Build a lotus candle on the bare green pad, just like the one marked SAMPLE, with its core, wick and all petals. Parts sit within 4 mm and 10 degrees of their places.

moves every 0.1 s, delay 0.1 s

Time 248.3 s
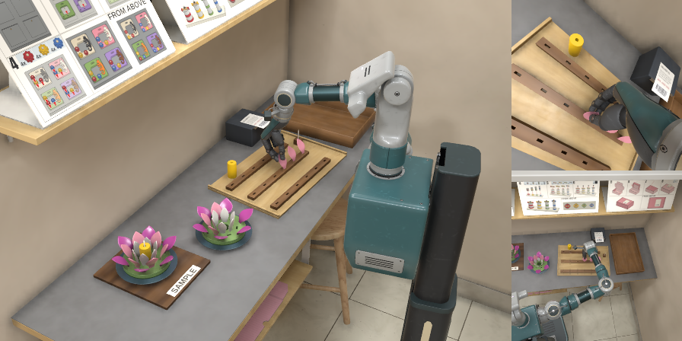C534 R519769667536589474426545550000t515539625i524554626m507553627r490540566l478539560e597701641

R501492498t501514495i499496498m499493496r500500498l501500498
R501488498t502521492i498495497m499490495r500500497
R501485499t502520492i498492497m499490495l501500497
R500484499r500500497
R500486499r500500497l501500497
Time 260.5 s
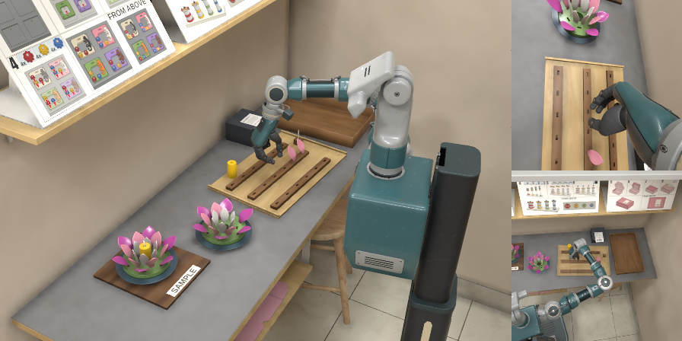C534 R515758651543590511415544472016t514532625i524562626m506562626r490540566l479539560e594699642

R513499533501519500500
R513499532501519500500
R513500532501520500500
R513499532500520499500
R513499532500520499500
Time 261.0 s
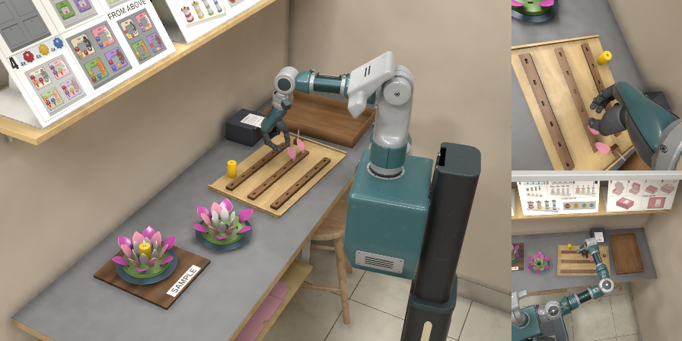C534 R521758668544590496410544504016t514532625i524562626m506562626r490540566l479539560e598700641

R513499532500520500500
R514499533501520500500
R514499532501520500500
R513499531501519499500
R512499529500517499500
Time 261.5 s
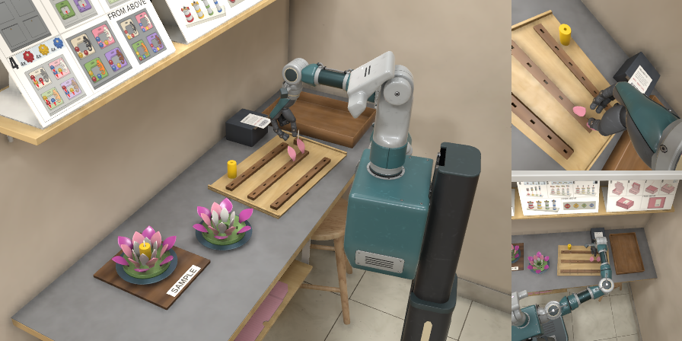C534 R528758685540589480418545536016t514532625i524562626m506562626r490540566l479539560e597700641

R510499522500513500500
R508500513501509500500
R507506504501505500500
R506511498
R505509496
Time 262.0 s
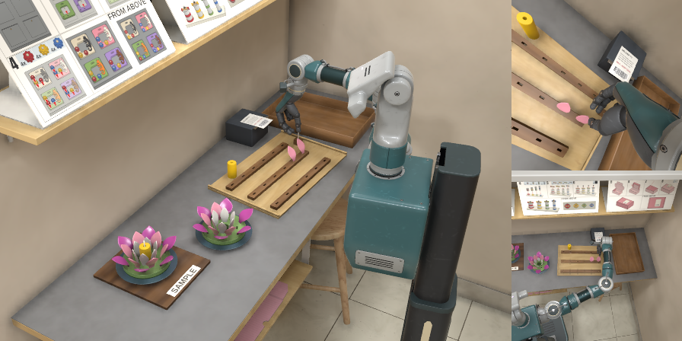C534 R532760693536589473426545550016t514532625i524562626m506562626r490540566l479539560e595700641

hold
hold
hold
R501502497
R502505496
R504509495
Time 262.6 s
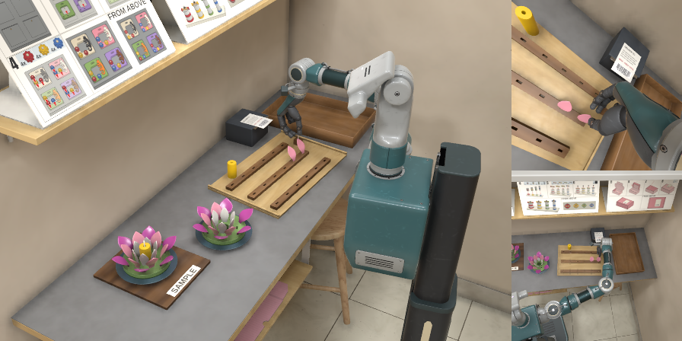C534 R533762692536589473426545550016t514532625i524562626m506562626r490540566l479539560e597701641

R505511495501500500500
R506512495
R506510495
R505508496
R503505497
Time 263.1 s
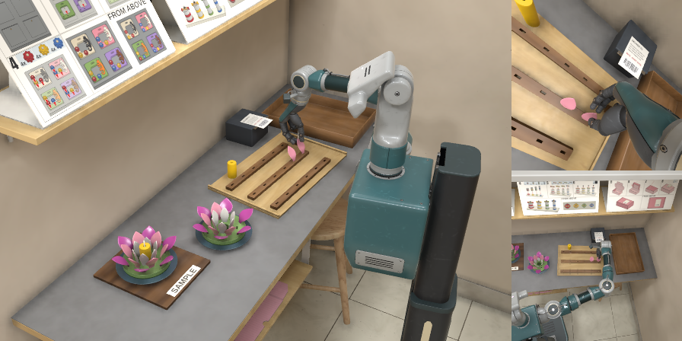C534 R535767690537589474426545550016t514532625i524562626m506562626r490540566l479539560e600701640

R502502497
R501500498
hold
Rt501505500i500496500m500496500
Rt501507500i500494500m500494500
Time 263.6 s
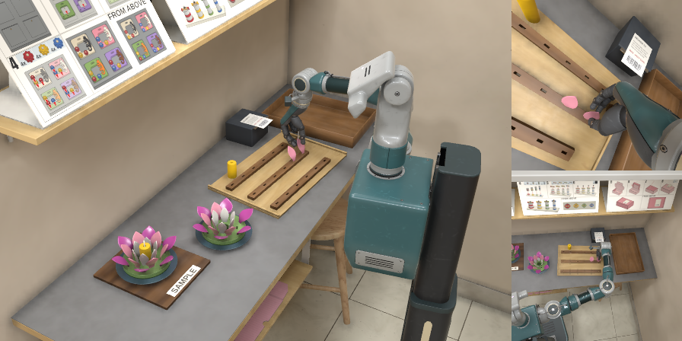C534 R536769690537589474426545550015t515532625i524562626m506562626r490540566l479539560e600702640

Ri500494500m500494500
Rt500506499i500493499m500494499
Rt500506499i500493499m500494499
R501497498t500504499i499498499m500498499
R501494498t501510497i498497499m500496498r500500498l500500498
